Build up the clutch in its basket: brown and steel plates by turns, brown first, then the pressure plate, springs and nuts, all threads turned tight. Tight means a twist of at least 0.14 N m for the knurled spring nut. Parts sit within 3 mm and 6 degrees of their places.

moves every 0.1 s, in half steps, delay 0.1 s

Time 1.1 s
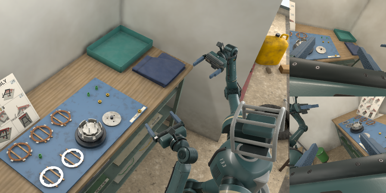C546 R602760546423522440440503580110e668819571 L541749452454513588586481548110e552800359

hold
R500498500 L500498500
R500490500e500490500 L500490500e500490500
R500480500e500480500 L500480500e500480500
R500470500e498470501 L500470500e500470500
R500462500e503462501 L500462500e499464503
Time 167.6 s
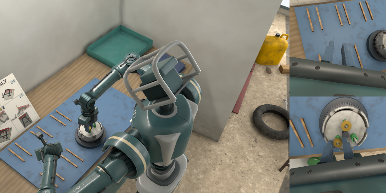C546 R461824491500600501546499589023e512750543 L415814450468576557587500550021e448757348

R500500500498600501500
R500500500498600501500
R500500500500602500500
R500500500501602502500
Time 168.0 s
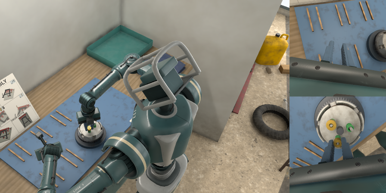C546 R461824491500600500596500528019e512751543 L415814450468576557587500550021e448757348

R500502500501600502500e499502498
R500502500500600500500
R500502500500600500500
R500502500501594502500
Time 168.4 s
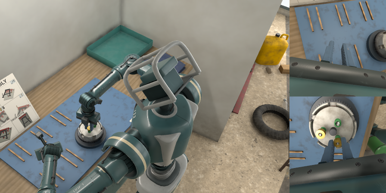C546 R461824491500600501594500465019e513753543 L415814450468576557587500550021e448757348

R500502500501560502500
R500502500500524500500
hold
hold
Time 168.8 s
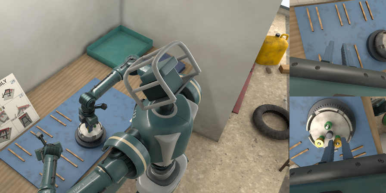C546 R461824491500600501562501422019e513754543 L415814450468576557587500550021e448757348

R500502500500506500500
R500502500500516500500e501496502
R500502500500534500500
R500502500500546500500
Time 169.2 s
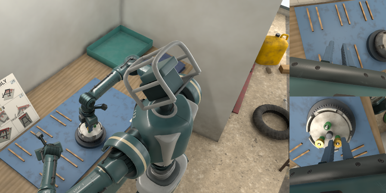C546 R461824491500600501558501418019e513754543 L415814450468576557587500550021e448757348

R500502500500554500500
R500502500501556502500
R500502500501556502500
R500502500500554500500e500500500
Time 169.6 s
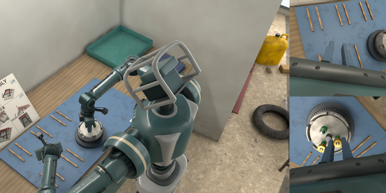C546 R461824491500600501524501403019e513755543 L415814450468576557587500550021e448757348

R500502500500554500500
R500502500500554500500
R500502500500556500500
R500502500501556502500
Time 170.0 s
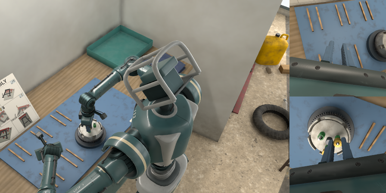C546 R461824491500600501485501401019e513755543 L415814450468576557587500550021e448757348

R500502500501556502500
R500502500500554500500
R500502500500556500500e500500500
R500502500500554500500
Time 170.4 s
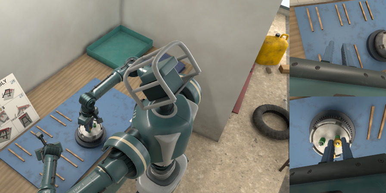C546 R461824491500600501448501415019e513757543 L415814450468576557587500550021e448757348

R500502500500540500500
R500502500500526500500
R500502500500522500500
R500502500500520500500
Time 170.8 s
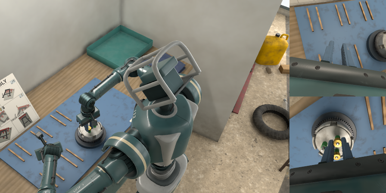C546 R461824491500600501427501432019e513757543 L415814450468576557587500550021e448757348

R500502500500518500500
R500502500500518500500
R500500500500496500500
hold
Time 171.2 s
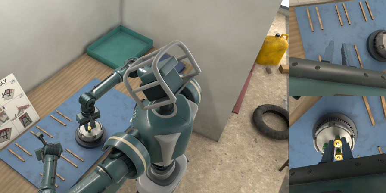C546 R461824491500600501417501444019e514758543 L415814450468576557587500550021e448757348

hold
hold
hold
R500500500500516500500
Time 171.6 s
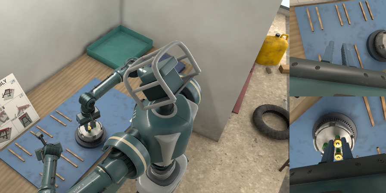C546 R461824491500600501420501440019e514758543 L415814450468576557587500550021e448757348

R500500500500530500500
R500500500500524500500
hold
hold
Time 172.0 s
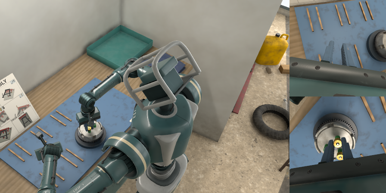C546 R461824491500600501413501451019e514758543 L415814450468576557587500550021e448757348

R498500501500502500515
hold
hold
hold
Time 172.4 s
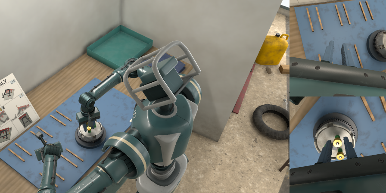C546 R461824491500600501413501452031e514758543 L415814450468576557587500550021e448757348

hold
hold
R503478501500482500500
R508458504500458500500
R529462521502432503500e525468534
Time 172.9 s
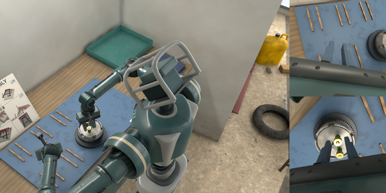C546 R461821491500600501417500444034e514758544 L415814450468576557587500550021e448757348

R552482537504412509500e548474552
R565496550505402511500e563476561
R569502552508398509500
R568508551510398508500
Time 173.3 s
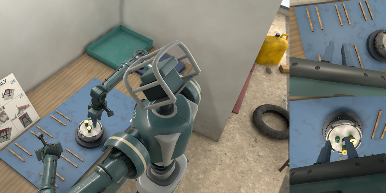C546 R472817499493600502466500406034e523752553 L415814450468576557587500549021e448757348

R567512549512400507500
R568518551517402508500
R566520552519404511500e583486538
R565522550521404510500e585480532
